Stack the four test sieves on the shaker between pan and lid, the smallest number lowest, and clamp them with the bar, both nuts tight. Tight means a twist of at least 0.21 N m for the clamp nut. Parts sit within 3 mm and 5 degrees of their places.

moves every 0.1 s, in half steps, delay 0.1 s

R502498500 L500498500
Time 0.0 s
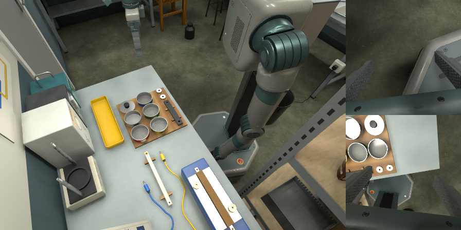C555 R461638442500600500485500599128e469561526 L538846383453588505508499600128e593705377

R502494500 L500496500e498496500
R502486500e500488500 L500486500e498488500
R502472500e500474500 L500472500e498472500
R502456500e500458500 L500456500e502458500
R504440500e500448500 L502440500e518446498
R504432500e500442500 L502432500e524442498
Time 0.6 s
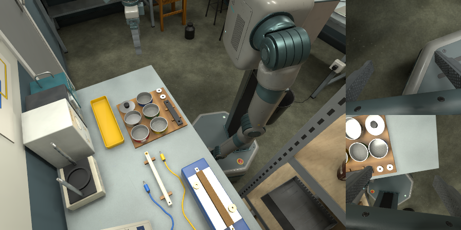C555 R461635442500600500485500599128e469558526 L538843383453588505508499600128e593702377

R504430500e500440500 L502430500e524440498
R502434500e500440498 L502434500e512440498
R502438500e500442498 L500436500e504440500
R502440500e498442498 L500440500e498440500
R502440500e498444498 L500440500e498442500
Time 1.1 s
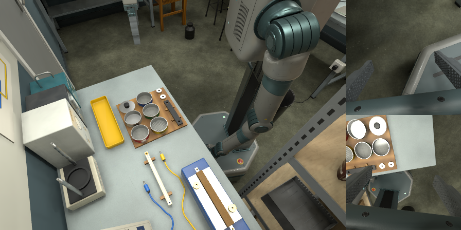C555 R461622442500600500485500599128e470546526 L538830383453588505508499600128e597690376

R502440500e500444498 L500440500e498442500
R502440500e498444498 L500440500e498442500
R502442500e498444498 L502442500e494442500
R504442500e498444498 L502442500e492442500
R504440500e498442498 L500442500e492442500
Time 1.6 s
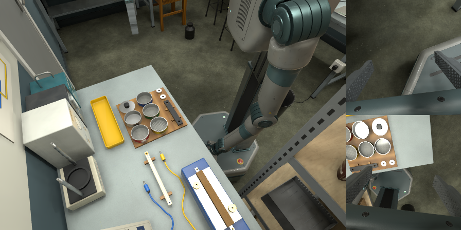C555 R461611442500600500485500599128e470535526 L538819383453588505508499600128e597679376

R504440500e500442498 L500442500e494442500
R502444500e498444498 L500444500e490444500
R502452500e496448498 L500452500e468446502
R502466500e496464498 L500466500e468458502
hold
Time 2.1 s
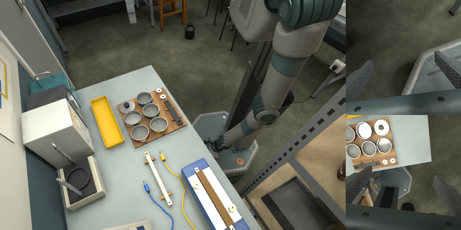C555 R461600442500600500485500599128e469524526 L538808383453588505508499600128e596668377

hold
hold
L502498500
hold
L502498500
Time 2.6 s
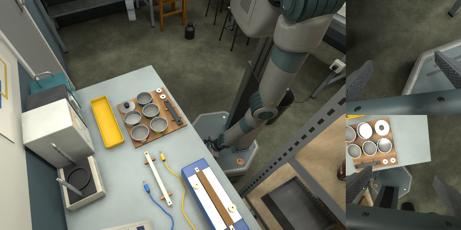C555 R461598442500600500485500599128e469521526 L538806383453588505508499600128e592665377

hold
B500500502
B501499508
B502499517
B503498526
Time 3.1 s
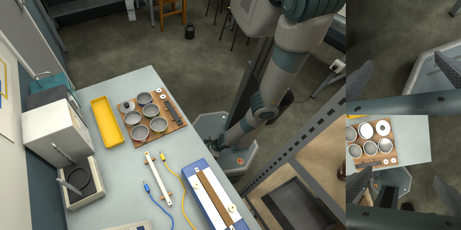C555 R461598440500600500484500599128e468521525 L539806382453588504506499600128e593665377

B504498535
B506497545
B507497553
B508496560
B508496566
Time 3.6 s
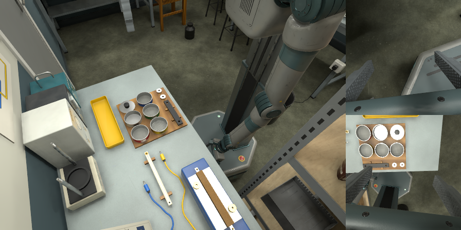C555 R459598421500600500469500595128e455521507 L545806376453588497491499600128e599665379

B509495572
B510495577
B510495581
B510495583
B510495583
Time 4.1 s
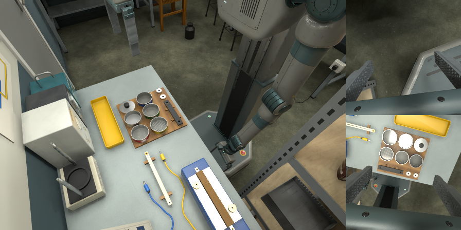C555 R463598386500600500444500583128e436521470 L558806367455588484464499593128e609665384

B511495583
B511495583
B510495581
B509496577
R504498502 B509496572
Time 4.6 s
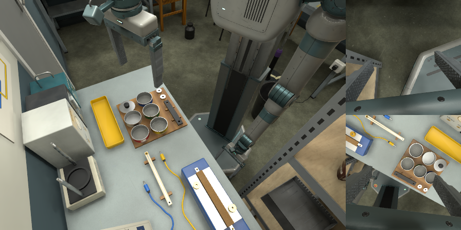C555 R479598352500600500422500562128e428521423 L575806361462588471438499578128e619665393

B509496566
B508496560
B506496553
B505497545
B504498536
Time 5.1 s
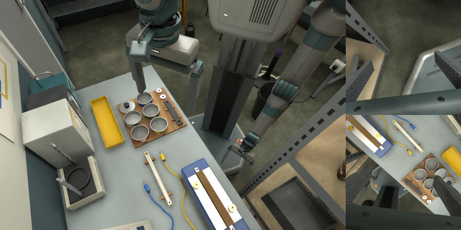C555 R497598330500600500410500543128e431521386 L589806361469588464422499562128e624665402

B503498527
B502499517
B501499508
hold
hold
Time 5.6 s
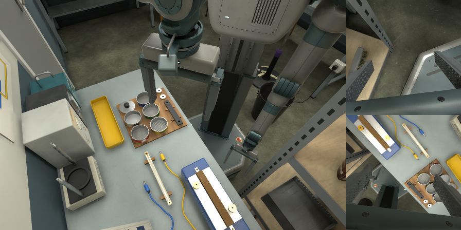C555 R503598324500600500407500537128e435521373 L593806361472588462418499557128e625665406

hold
hold
hold
B498503503
B492513512
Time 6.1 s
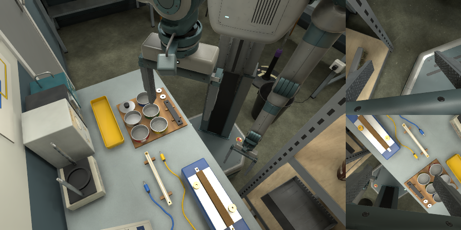C555 R503598324500600500407500537128e435521373 L593806361472588462418499557128e625665406

B483525523
B476535531
B474537533
B478532529
B486519518
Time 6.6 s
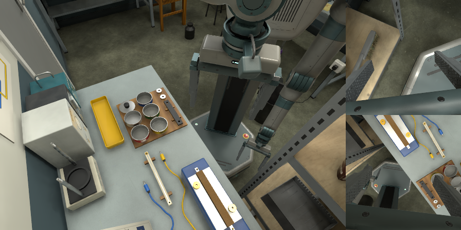C555 R533598323500600500404500528128e456521365 L618806368476588459413498549128e643665414

hold
hold
hold
hold
hold
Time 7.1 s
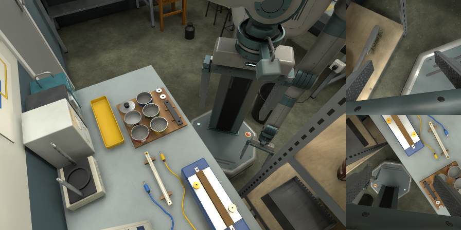C555 R534599322501600501403501526128e463522364 L620806370477588459412499547128e649665418

hold
hold
hold
hold
hold
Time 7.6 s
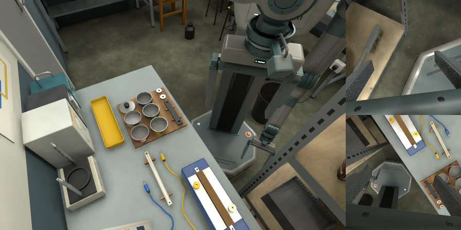C555 R538598323500600500403500526128e464521364 L622806370477588459412499547128e649665418

hold
hold
hold
hold
R486512512
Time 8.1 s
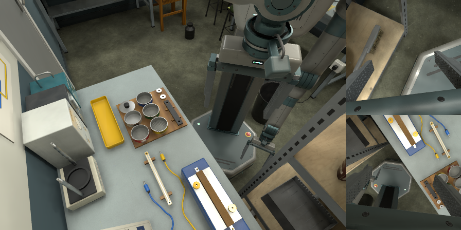C555 R537598323500600500403500526128e463521364 L622806370477588459412499547128e649665418

R470526522500502500495
R448548538500514500500
R430564549500530500488
R413578561498550500500e425540559
R403586567498566502494e419542569
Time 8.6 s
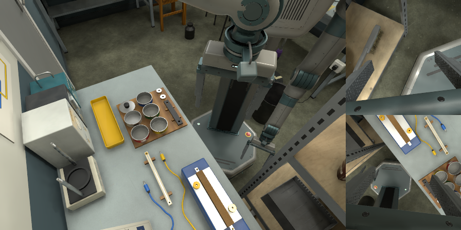C555 R529605328500600500406500534114e457525368 L622806370477588459412499547128e649665418

R399590571498570502500e417548577
R399592573500568502494e419554581
R401594573500562500500e421560587
R399594573500560500493
R399592571500558500500
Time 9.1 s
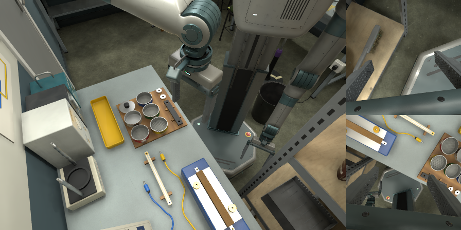C555 R510623342499600499430500571095e442534383 L622806370477588459412499547128e649665418

R399592573500558502500
R399592571500556502500
R399592573500556502500e447564613
R399594573500556502500e453560618
R399592573500558504500e461552614
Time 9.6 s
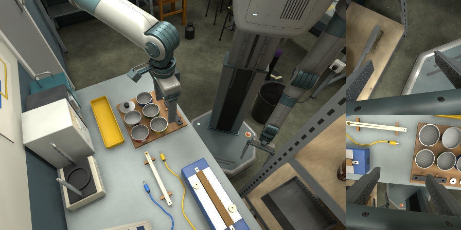C555 R490642355499600500461500592095e429548404 L622806370477588459412499547128e649665418

R399592573500558504500
R401592571500558504500
R399594571500560502500
R399594571500566502500
R401596571500574504500
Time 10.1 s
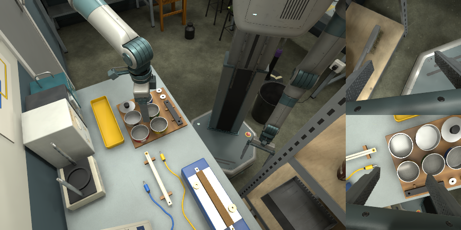C555 R471660369498600501500499600095e423558426 L622806370477588459412499547128e649665417

R405598569498576504500
R411600563498558504500
R421598557
R442586543e502526530
R462568530e502524514
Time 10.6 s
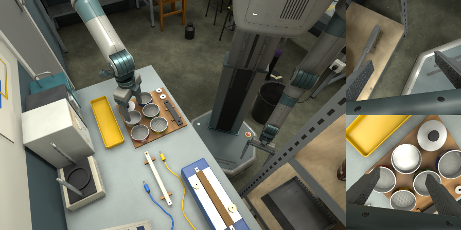C555 R454680382497600502538500593095e423564442 L622806370477588459412499547128e649665417

R480542516e502520504
hold
hold
R502500502500500500500
hold
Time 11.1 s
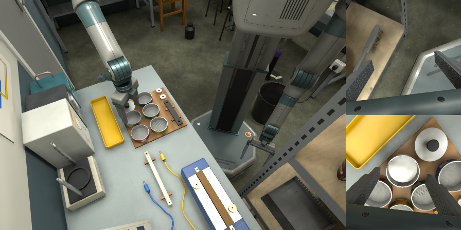C555 R450687385497600502539500592095e423567444 L622806370477588459412499547128e649665418

hold
R504510500
R504524500
R504542500
R502552502
R504552502
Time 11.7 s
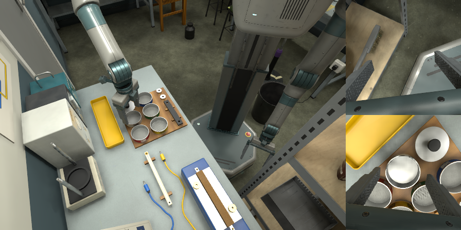C555 R450690384497600502539500592095e423568442 L622806370477588459412499547128e649665418

R504542502
R504526502
hold
R502504502
R502500502500500500475
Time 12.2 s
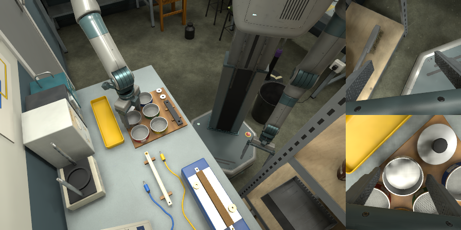C555 R451698385497600502539500592095e424572437 L622806370477588459412499547128e649665418

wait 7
R504496502
hold
hold
hold
R502478500
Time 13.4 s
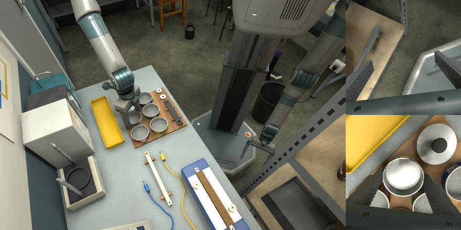C555 R451698385497600502539499592081e424572437 L622806370477588459412499547128e649665418

R502454500
R500422492
R498396480
R494382456
R491380436
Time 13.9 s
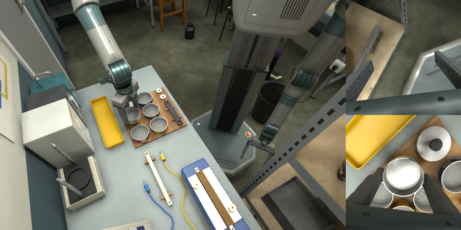C555 R450687383497600502539500592081e423568442 L622806370477588459412499547128e649665418

R485386414e498472474
R483394400e498470454
R479404388
R477410384
R471414382
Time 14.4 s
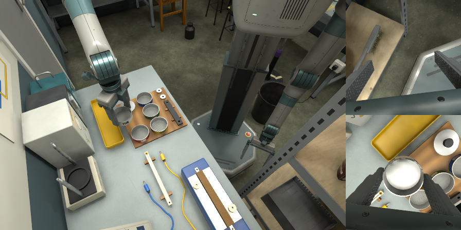C555 R446666365497600502539499592081e423563438 L622806370477588459412499547128e649665418

R467414382498500502500
R459416384
R453416388
R445416389e517470422
R439416395
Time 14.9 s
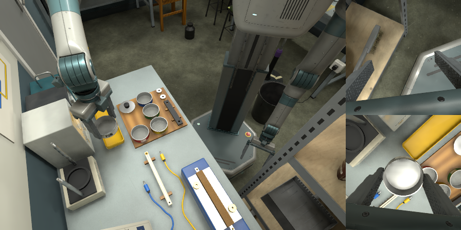C555 R438651343497600502539500592081e424559423 L622806370477588459412499547128e649665418

R431414399
R425416403
R419420405
R415426407
R419442411
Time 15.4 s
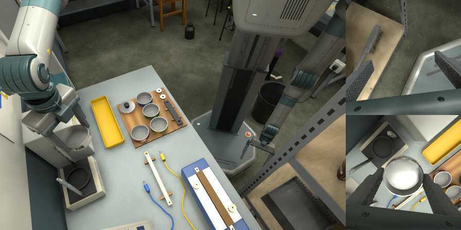C555 R423635324497600502539499592081e427554408 L622806370477588459412499547128e649665418

R427464421
R445492441
R464514462
R480518482
hold
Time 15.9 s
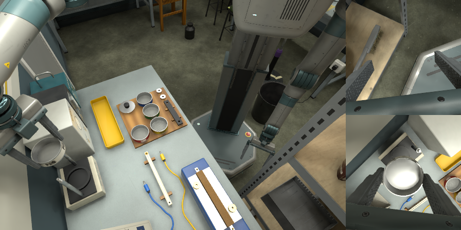C555 R410632311497600502539500592081e434553393 L622806370477588459412499547128e649665418

hold
hold
R504498502500502500500
hold
hold
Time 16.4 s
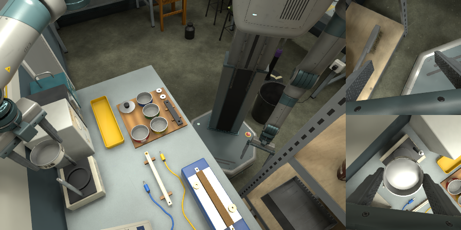C555 R409633310497600501539500592081e434554391 L622806370477588459412499547128e649665418

R504518500
R506540498
R506572498e510532482
R504598498e512544480
R504614500e514552478
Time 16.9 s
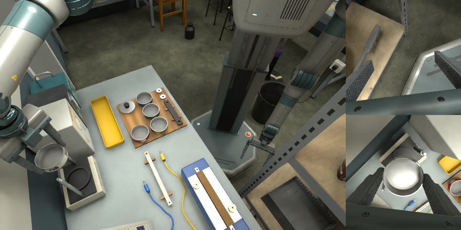C555 R410640310497600502540500592081e435557390 L622806370477588459412499547128e649665418

R502622502
R504622504
R504622504
R504620504
R502614502
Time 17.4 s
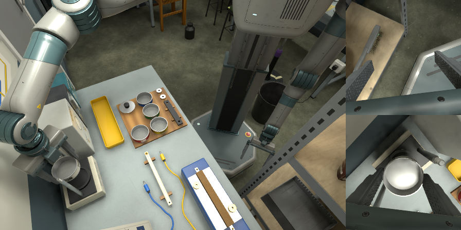C555 R410664310497600502540500592081e438568386 L622806370477588459412499547128e649665417

R502594502
R502572502
R502550502
R502534502
R504518502
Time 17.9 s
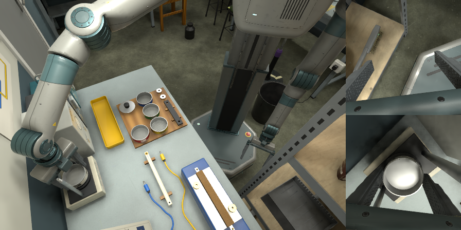C555 R410681310497600501540500592081e442579382 L622806370477588459412499547128e649665417

hold
hold
hold
hold
R504498502500500500514
hold
